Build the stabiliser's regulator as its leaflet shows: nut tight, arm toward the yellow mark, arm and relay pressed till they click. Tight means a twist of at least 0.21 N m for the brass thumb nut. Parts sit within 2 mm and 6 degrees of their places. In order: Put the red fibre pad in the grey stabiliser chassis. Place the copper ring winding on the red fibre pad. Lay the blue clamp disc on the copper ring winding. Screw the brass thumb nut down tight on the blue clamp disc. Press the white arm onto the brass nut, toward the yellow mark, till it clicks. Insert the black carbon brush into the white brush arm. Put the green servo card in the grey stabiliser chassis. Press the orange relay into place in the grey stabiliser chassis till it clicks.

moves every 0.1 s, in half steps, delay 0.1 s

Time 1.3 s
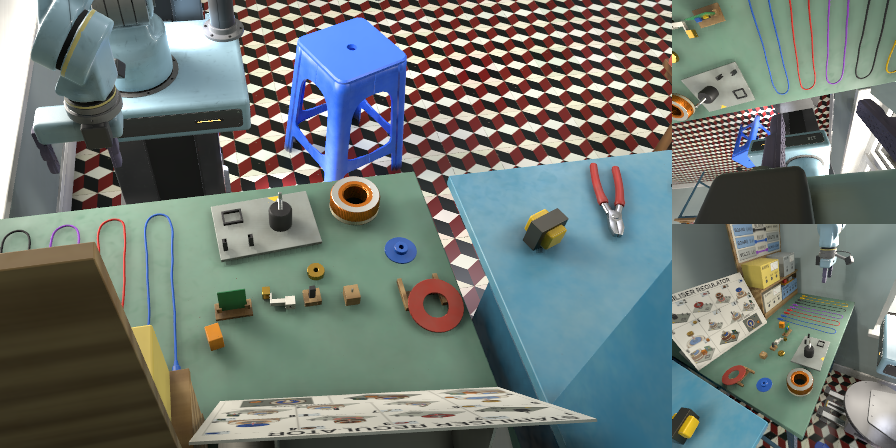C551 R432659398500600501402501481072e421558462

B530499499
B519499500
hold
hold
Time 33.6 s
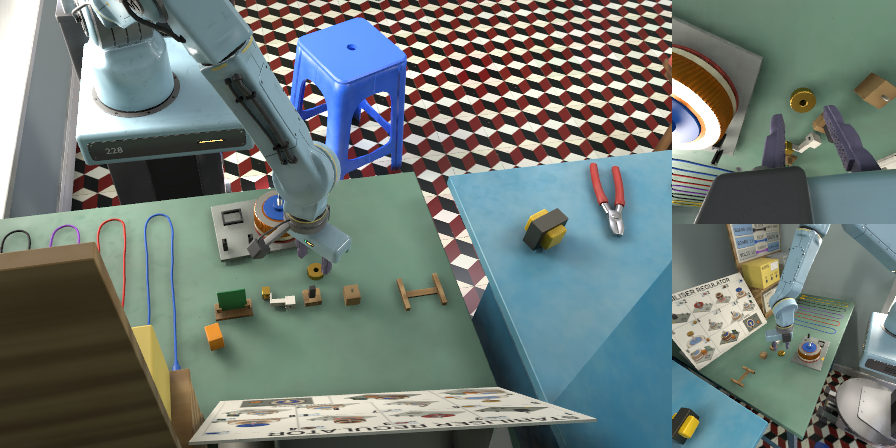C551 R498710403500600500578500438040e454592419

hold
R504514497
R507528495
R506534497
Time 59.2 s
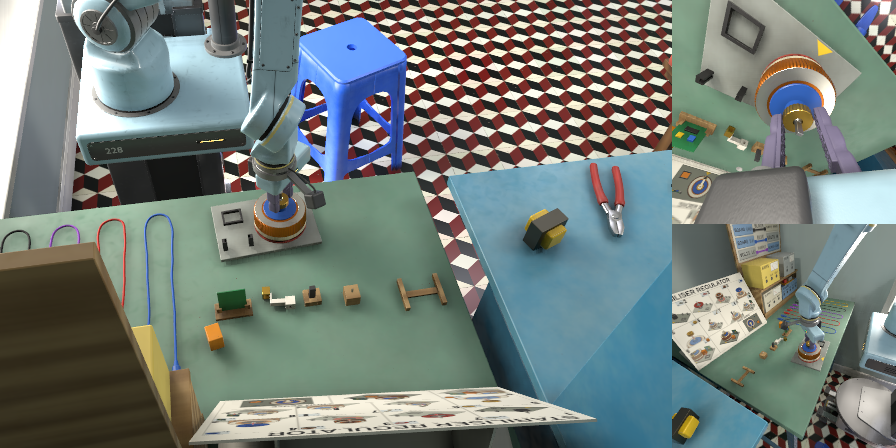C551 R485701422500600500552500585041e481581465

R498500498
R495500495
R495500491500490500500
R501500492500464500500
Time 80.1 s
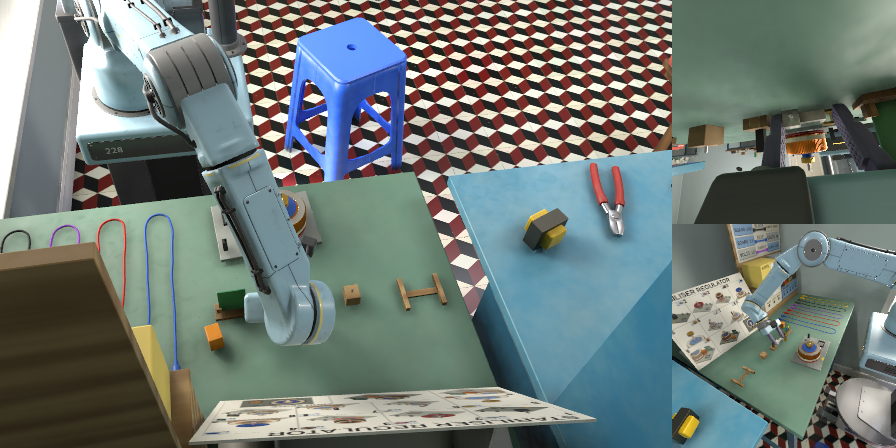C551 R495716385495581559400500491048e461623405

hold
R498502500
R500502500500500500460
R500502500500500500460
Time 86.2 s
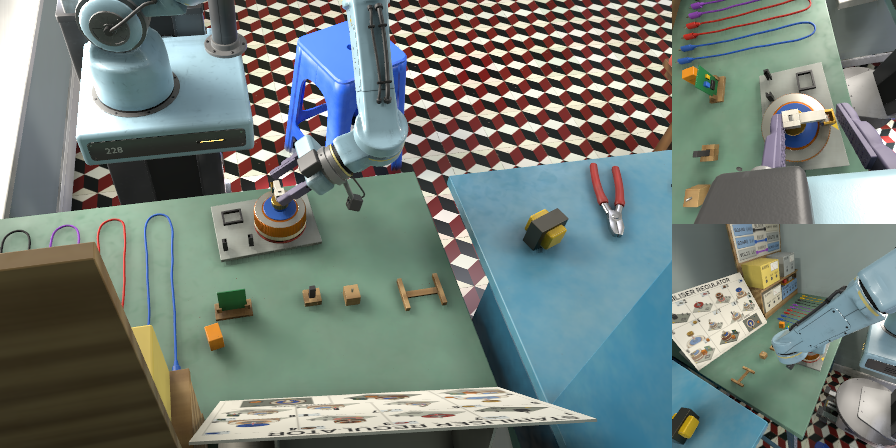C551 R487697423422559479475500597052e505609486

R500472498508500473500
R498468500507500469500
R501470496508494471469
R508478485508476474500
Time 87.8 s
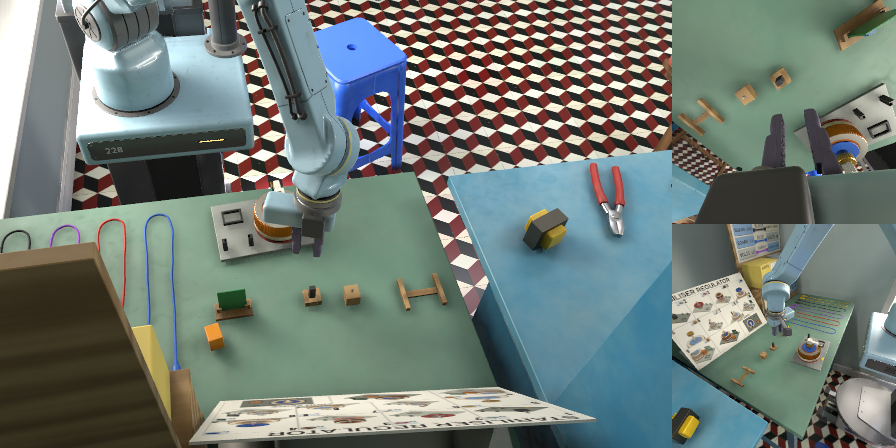C551 R503695390499599488400500506021e465585434

R509536480518464501500
R504534489514474502500
R501520496506486501500
R500506500502496500500
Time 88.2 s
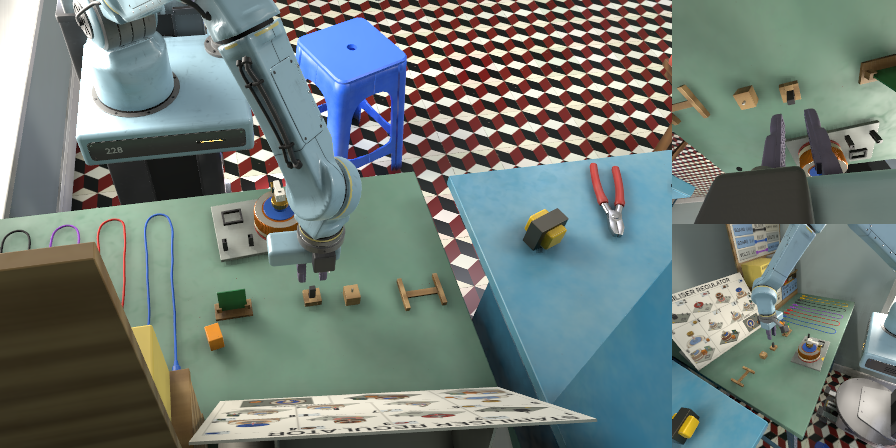C551 R505702386500600500402500481021e463593425

hold
R500500500
R500506502
R497522509
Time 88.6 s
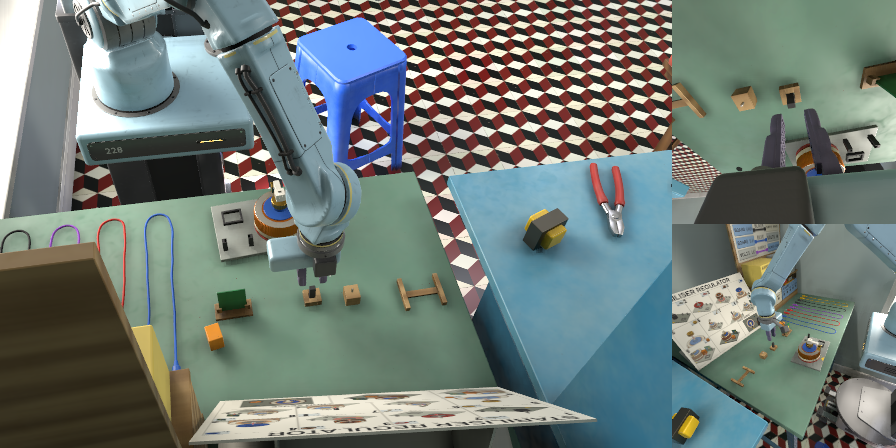C551 R505703387500600500402500481021e463592424

R496538511
R497534509
R498526502
R500518500
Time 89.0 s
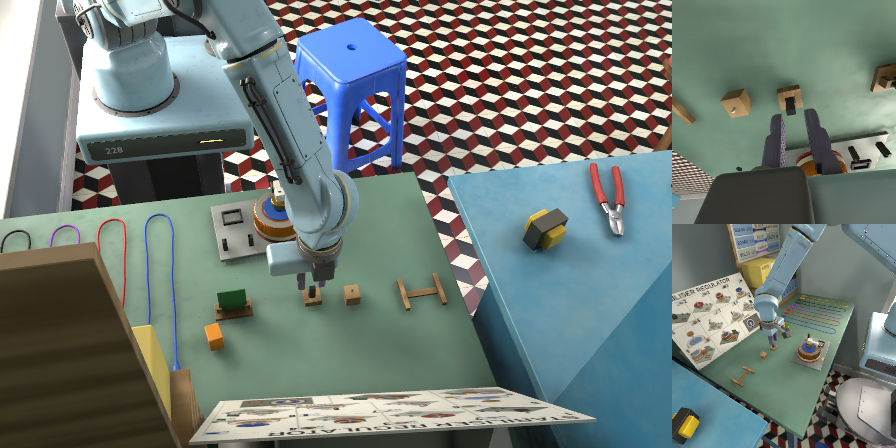C551 R504709388500600500402500481021e465596423

R500516500
R496510499
R492504499
R494500499
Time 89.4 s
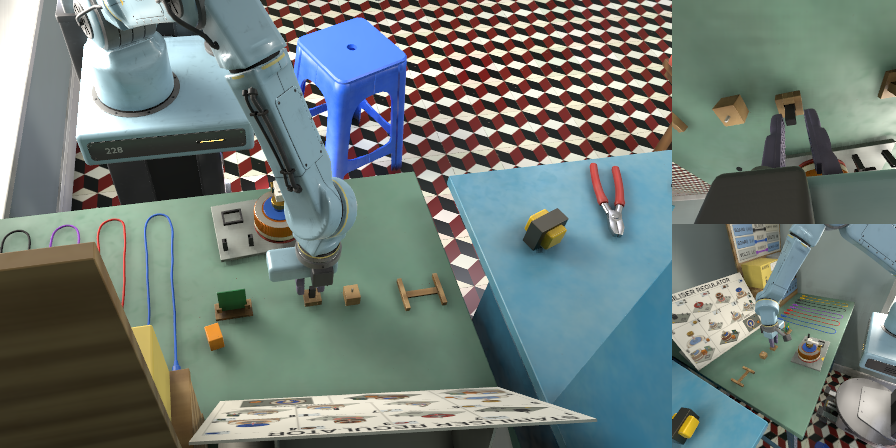C551 R504712388500600500402500481021e465597422

hold
hold
hold
R500500500500500500479
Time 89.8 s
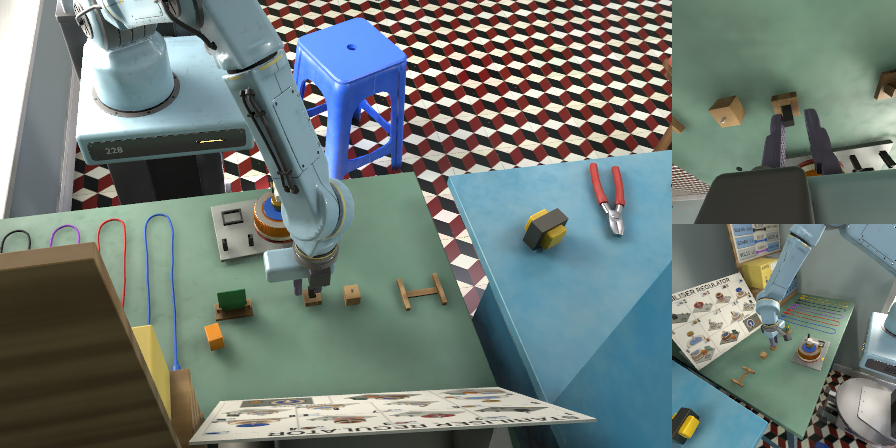C551 R503712388500600500402500481021e465597422

hold
hold
hold
R500500500
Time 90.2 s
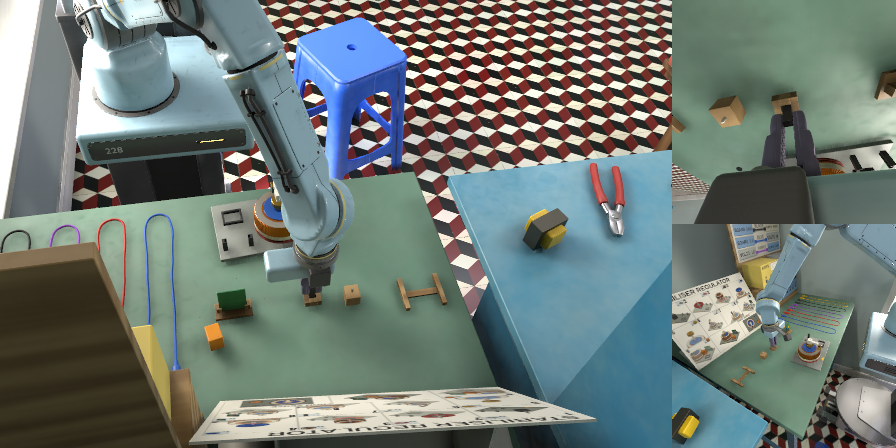C551 R503712388500600500402500481009e465597422

hold
R500494500
R500476500
R500454502
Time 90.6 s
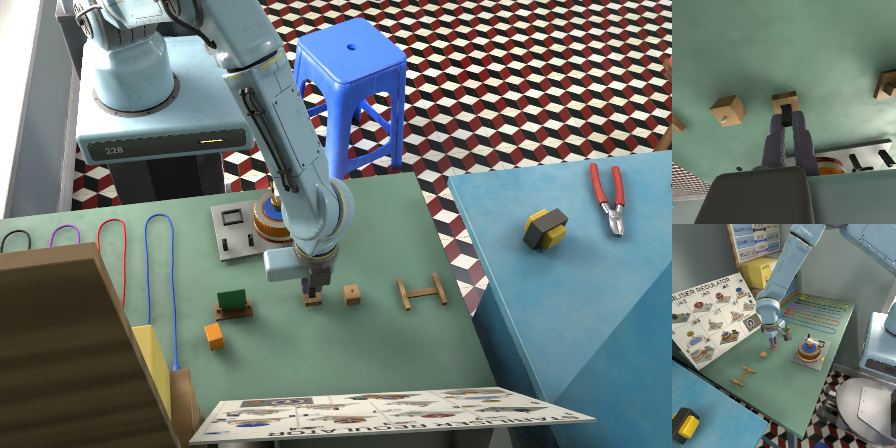C551 R503711388500600500402500481009e465597422

R497440509
R493432519
R484430543500498500500
R477436562
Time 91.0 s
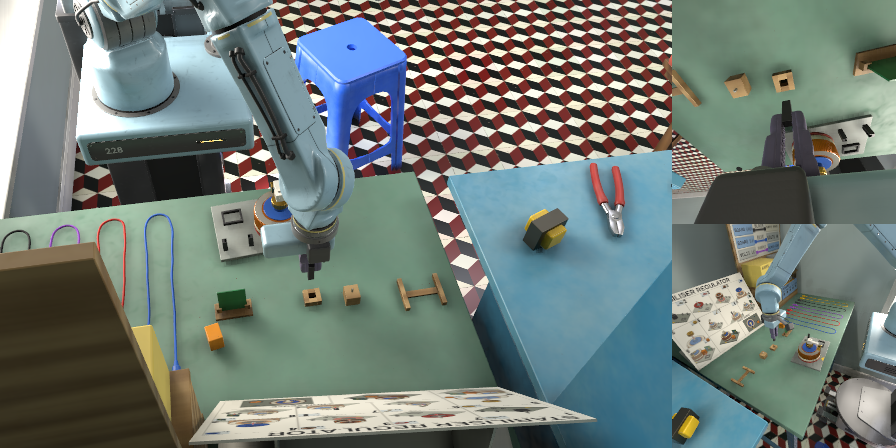C551 R502697391500600500402500481009e461588427

R473446577500498500500
R470460585500496500500
R469472590500496502500
R467480592500496502500
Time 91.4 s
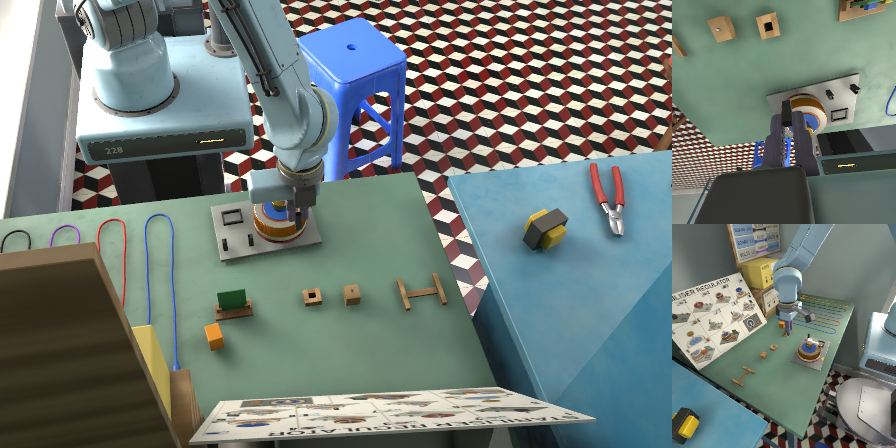C551 R494686411500600499402500478009e454572443

R469490590502496500500
R470498585
R474506573500498500500
R479514562500496500500
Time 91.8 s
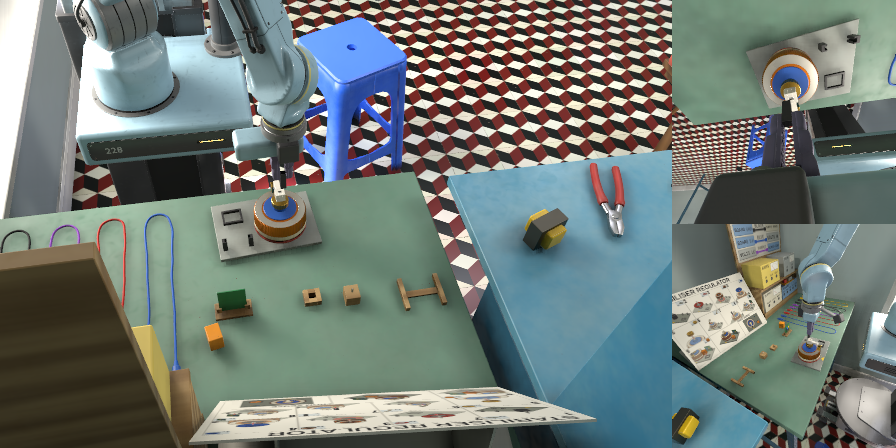C551 R488685430500600500403500476009e451565453

R486522543
R492524526
R496516513
hold
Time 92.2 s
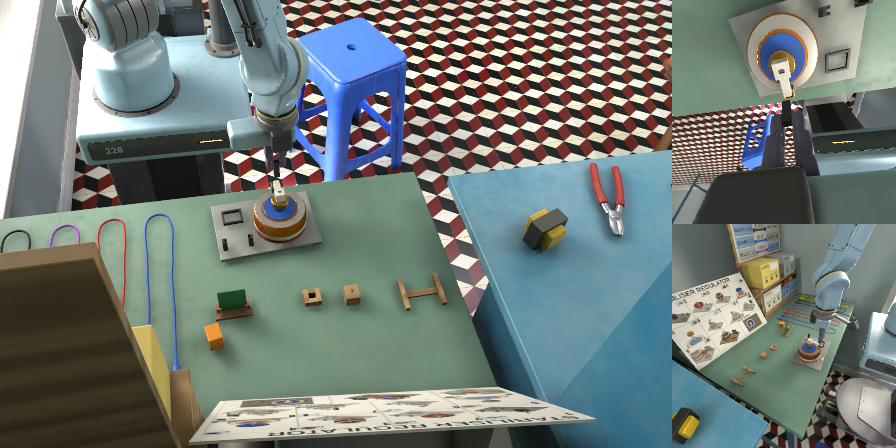C551 R485689436500600500403500475009e453566455

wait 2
R498502500
R498506498500502502500
R498510498
R500512498
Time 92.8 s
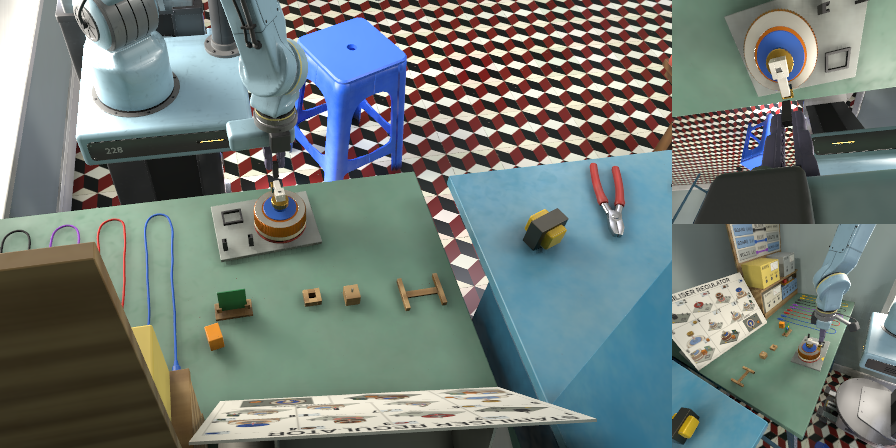C551 R485690436500600500403500475009e453566454

R500512500
R500510500
R500510500
R500512500
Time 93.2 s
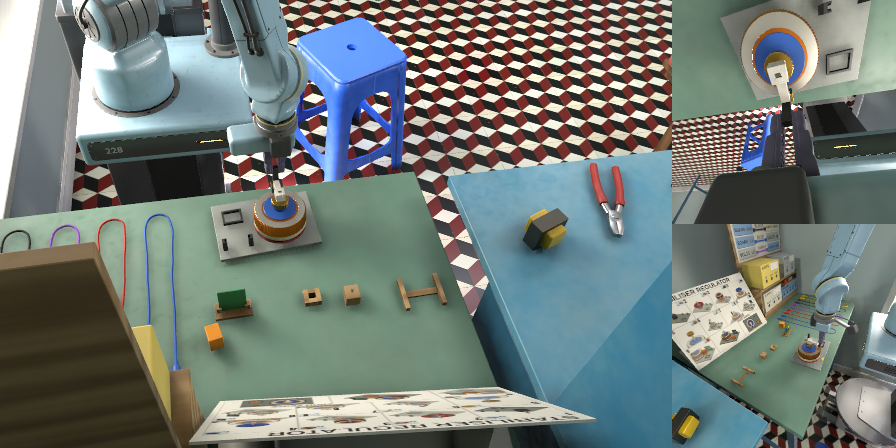C551 R485693436499600500403499476009e456568453

R500512500
R500510500
R500510502
R500512502
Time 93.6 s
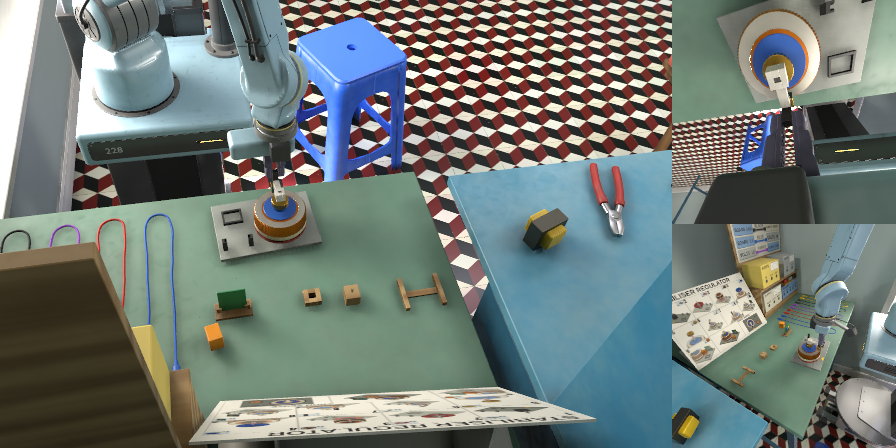C551 R485695436500600500403499476009e458569452

R498512502502500500500
R500512500
R500512502
R500512502
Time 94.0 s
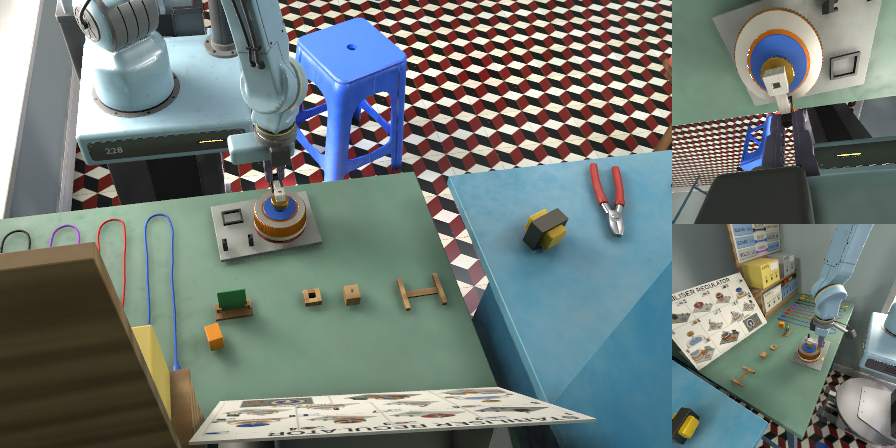C551 R485698436500600500403500476009e459571450

hold
R500504502
hold
hold
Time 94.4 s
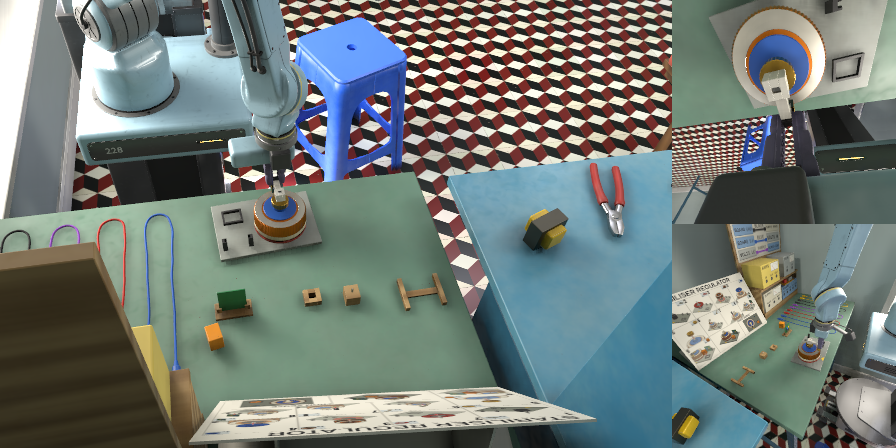C551 R485699436500600500403500476009e460572450

R498500502500500500515
R498500502500500500512
R500500500
hold
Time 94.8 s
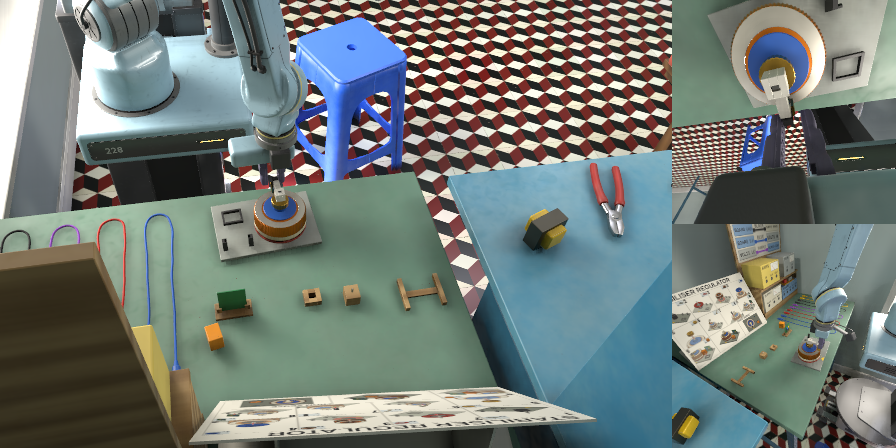C551 R485699436500600500403500476021e460572450

hold
R502498502
R504496501
R504482501
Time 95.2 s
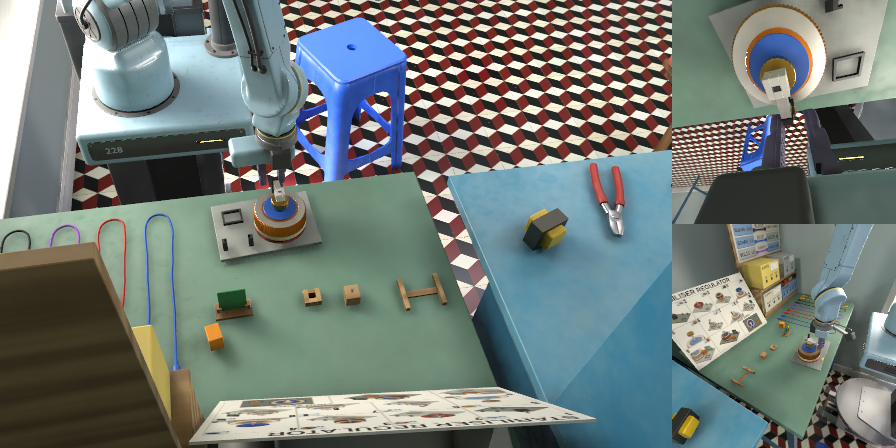C551 R485699436500600500403500476021e460572450

R502460500500500500494
R497454490500488500500
R492464475500468500500
R484476450500448502500
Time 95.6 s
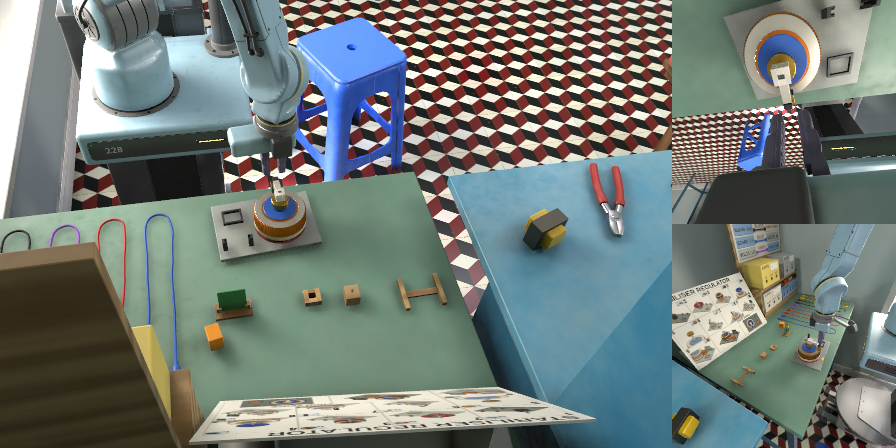C551 R485691434500600500406500465015e453567452

R477484425498436502500e450504449
R470492407498430502500e448512437
R466498396498428502500e450518433
R469504398498428500500e454524434
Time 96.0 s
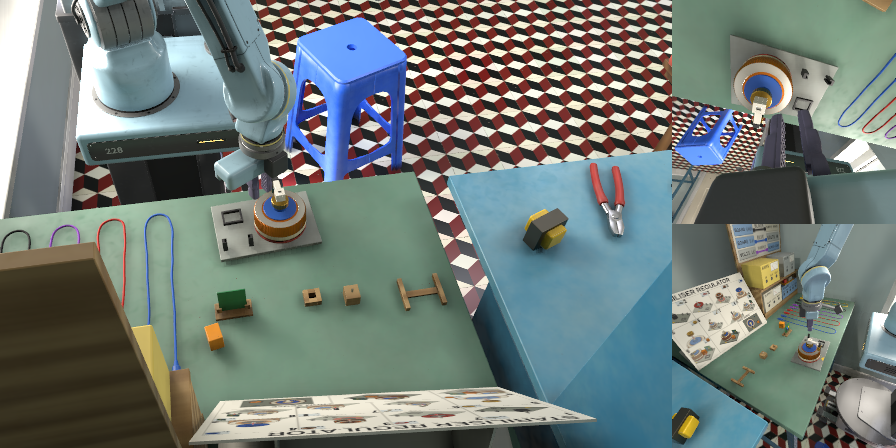C551 R479688414498600499436498423015e442569439

R468510396498428500500
R469516401498432500500
R470520409498434500500
R477524425498442500500
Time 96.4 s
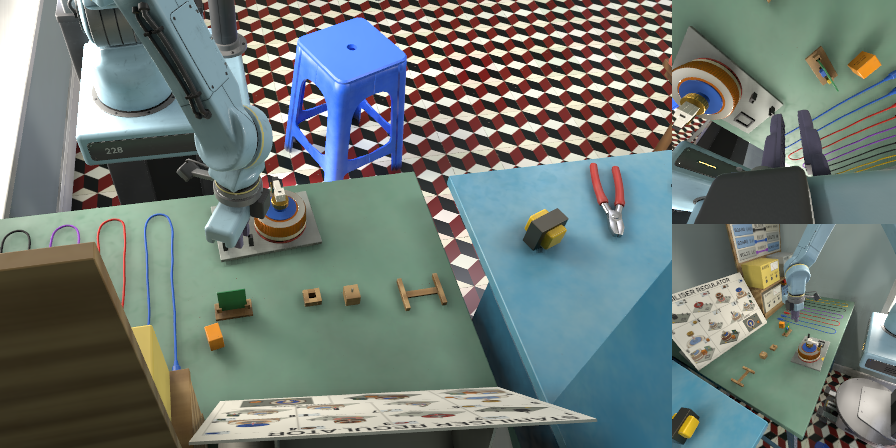C551 R473691395499600498478498403015e434574428

R483528442498452500500
R488530461498460500500
R492530475498468500500
R496522488498480500500
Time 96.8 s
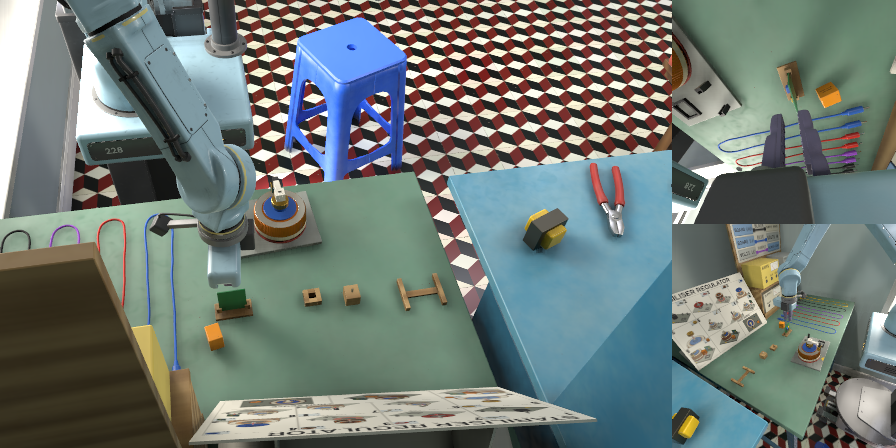C551 R470698383500600497516497401015e428584416

R499510496
hold
R500500500
hold
R502508500498498498500
